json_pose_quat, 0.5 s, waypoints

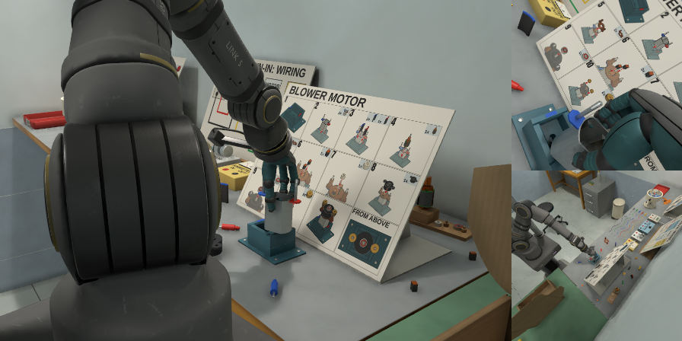R 478 272 101, -2 2 -100, 96 27 -1, 33, tips 12 15 105, 17 60 105, 3 61 105. Base. Camera -93 -287 411, 65 70 -30, 73 -68 -1
{"arm": {"position": [0.478, 0.272, 0.101], "rotation": [0.011, -0.606, -0.796, -0.002], "gripper": 0.033, "thumb": [0.012, 0.015, 0.105], "index": [0.017, 0.060, 0.105], "middle": [0.003, 0.061, 0.105]}, "base": [0.000, 0.000, 0.000]}

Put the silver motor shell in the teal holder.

{"arm": {"position": [0.483, 0.296, 0.103], "rotation": [0.005, -0.744, -0.668, -0.005], "gripper": 0.018, "thumb": [0.014, 0.032, 0.101], "index": [0.017, 0.049, 0.103], "middle": [0.003, 0.055, 0.104]}}
